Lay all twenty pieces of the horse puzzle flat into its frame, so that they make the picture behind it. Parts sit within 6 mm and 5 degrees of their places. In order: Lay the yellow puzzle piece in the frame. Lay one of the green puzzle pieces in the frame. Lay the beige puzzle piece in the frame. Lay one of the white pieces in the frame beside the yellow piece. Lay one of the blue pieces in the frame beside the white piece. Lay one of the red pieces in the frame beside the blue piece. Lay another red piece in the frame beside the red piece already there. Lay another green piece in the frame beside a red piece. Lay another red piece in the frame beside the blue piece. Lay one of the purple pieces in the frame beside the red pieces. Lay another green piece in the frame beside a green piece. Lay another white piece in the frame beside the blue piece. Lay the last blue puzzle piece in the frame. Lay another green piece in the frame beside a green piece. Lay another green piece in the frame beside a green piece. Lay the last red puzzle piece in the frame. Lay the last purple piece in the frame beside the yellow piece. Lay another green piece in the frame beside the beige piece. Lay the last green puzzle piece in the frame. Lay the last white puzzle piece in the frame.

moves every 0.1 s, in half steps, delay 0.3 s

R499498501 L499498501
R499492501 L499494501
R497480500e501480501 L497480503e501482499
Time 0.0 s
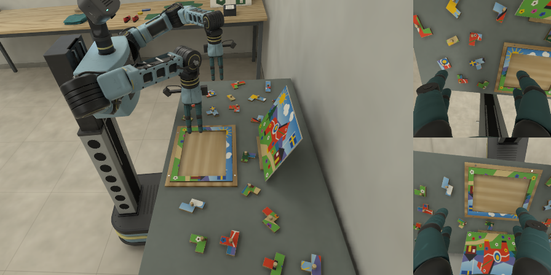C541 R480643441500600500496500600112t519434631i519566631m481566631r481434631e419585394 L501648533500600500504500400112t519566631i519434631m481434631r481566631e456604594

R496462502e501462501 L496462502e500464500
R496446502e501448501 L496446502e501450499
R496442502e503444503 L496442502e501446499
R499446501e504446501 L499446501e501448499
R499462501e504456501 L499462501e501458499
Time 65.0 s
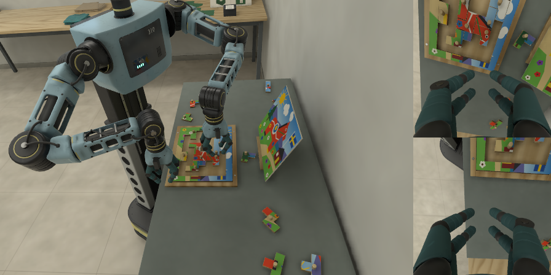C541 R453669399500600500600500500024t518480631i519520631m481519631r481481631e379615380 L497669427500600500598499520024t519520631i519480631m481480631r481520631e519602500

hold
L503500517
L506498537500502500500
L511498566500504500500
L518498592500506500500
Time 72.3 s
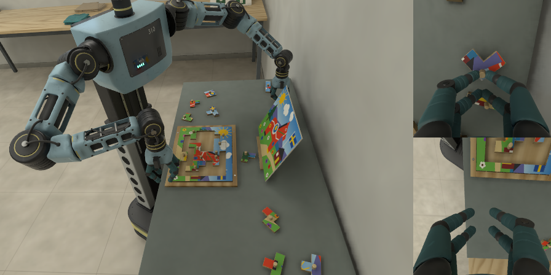C541 R453669399500600500600500500024t518480631i519520631m481519631r481481631e379615379 L577698541500600500599500488006t519512630i519489631m481495629r481506628e521600570

L361496414499470501500
L364498408499470501500
L366500402499470501500e515504478
L372500397499468501500e525512463
L375498391500468503500
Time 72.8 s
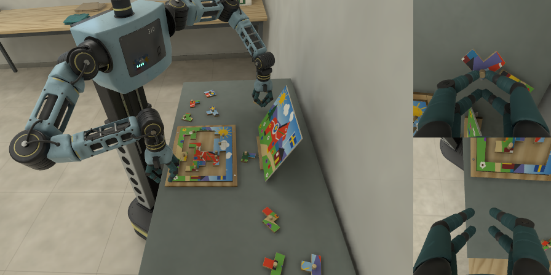C541 R453669399500600500600500500024t518480631i519520631m481519631r481481631e379615379 L552694527501600500600499507006t519512630i519489631m481495629r481506628e516596580

L382498387500470503500
L387498381499470501500
L394500376499470501500
L400498373499468501500e530546385
L407498369499468501500e523546372
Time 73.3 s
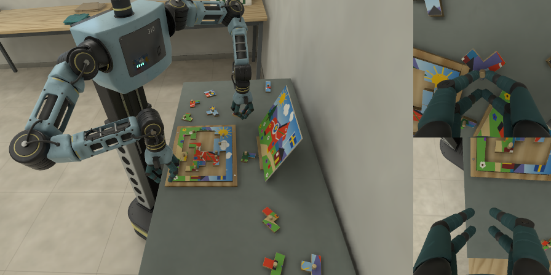C541 R453669399500600500600500500024t518480631i519520631m481519631r481481631e379615379 L524694502501600501595499531006t519512630i519489631m481495629r481506628e523601568

L411498365499468501500e511546364
L418500360499470501500e498546360
L426498357497470500500e484542357
L433498356497470500500e472538359
L440498360497470500500e460532365
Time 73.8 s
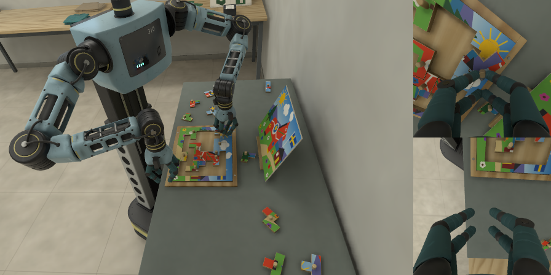C541 R453669399500600500600500500024t518480631i519520631m481519631r481481631e379615379 L506694477500600501586500550006t519512630i519489631m481495629r481506628e527609547

L449500368497472500500
L461506385497476500500
L471518409497482500500
L482528438497488500500
L492534468
